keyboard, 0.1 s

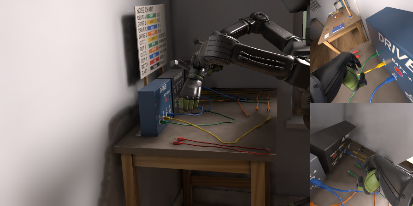R 245 364 1825, -22 97 7, 30 0 95, 10, tips 17 29 107, 18 65 108, 6 43 74, -10 40 66, -21 39 60. L 82 429 1436, -19 97 12, 31 -6 95, 9, tips 17 -30 107, 18 -64 108, 6 -43 74, -10 -40 66, -21 -40 59. Base. Camera 504, -2 26 97, 100 7 0

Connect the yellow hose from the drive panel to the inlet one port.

R> d1 s4 e1 thumb 0 -2 0 L> r2 s4
